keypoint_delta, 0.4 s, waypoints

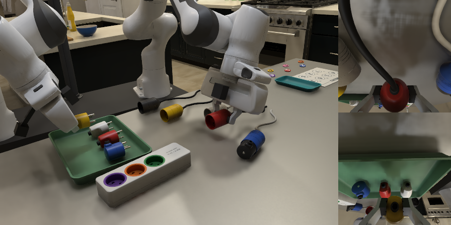R -264 322 679, 36 90 23, -51 -2 86, 23. L 125 350 735, -31 93 -21, 56 0 -83, 40. Camera 400, -3 41 91, 100 6 0

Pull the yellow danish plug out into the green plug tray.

R492551499487500519510501479 L500523500495501509506500492
